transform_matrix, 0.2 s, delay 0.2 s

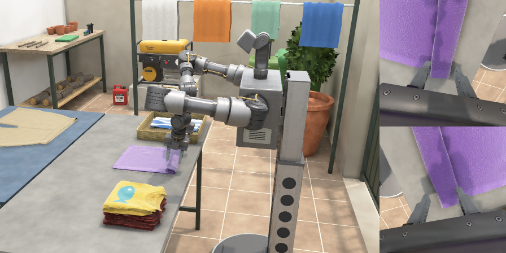R 434 -91 64, 17 6 -98, 98 -1 17, 55. L 427 94 62, 17 -6 -98, -98 -1 -17, 49. Base. Camera 62 1799 923, 16 -92 -37, -98 -17 1
right matrix: 0.000 0.985 0.173 0.434 0.998 -0.011 0.062 -0.091 0.063 0.172 -0.983 0.064; gripper: 0.055
left matrix: -0.004 -0.985 0.173 0.427 -0.998 -0.007 -0.064 0.094 0.064 -0.173 -0.983 0.062; gripper: 0.049
base: 0.000 0.000 0.000

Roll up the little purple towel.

right matrix: 0.000 0.967 0.256 0.433 0.999 -0.012 0.044 -0.096 0.046 0.256 -0.966 0.037; gripper: 0.038
left matrix: -0.001 -0.967 0.256 0.415 -0.999 -0.012 -0.048 0.096 0.050 -0.256 -0.965 0.037; gripper: 0.038
